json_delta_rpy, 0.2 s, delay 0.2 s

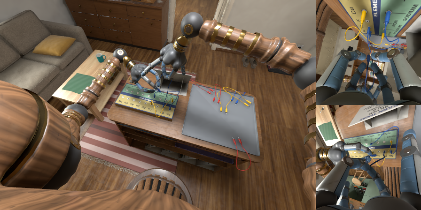R 631 164 301, 0 34 -94, -82 -54 -20, 0, tips 0 -8 164, 129 0 171, 0 7 164, -115 0 177. L 617 210 184, -25 -86 -45, 61 22 -76, 29, tips 0 26 176, 24 0 176, 0 -23 176, -24 0 176. Base. Camera 105 24 811, 52 17 -83, 31 -95 0

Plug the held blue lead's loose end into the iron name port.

{"left": {"position": {"x": -0.7, "y": -4.6, "z": -0.2}, "rotation": {"roll": 0.3, "pitch": -0.1, "yaw": 0.2}, "grip": 0.18, "thumb": {"thumb_x": 0.0, "thumb_y": 7.2, "thumb_z": 4.4}, "index": {"index_x": 12.0, "index_y": 0.0, "index_z": 6.1}, "middle": {"middle_x": 0.0, "middle_y": -12.9, "middle_z": 6.3}, "ring": {"ring_x": -11.7, "ring_y": 0.0, "ring_z": 6.0}}}
